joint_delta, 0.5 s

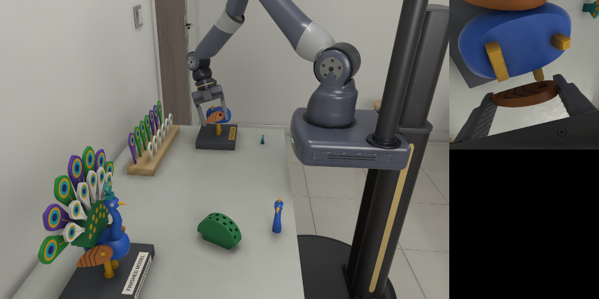R joints 26 58 79 7 66 54, 440 -160 874, -30 27 -91, -95 -13 27, 76. Torso joints 576. Base. Camera 296 1066 1392, 8 -88 -46, -100 -9 0

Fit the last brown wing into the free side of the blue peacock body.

R492472545514468503491 B500500500
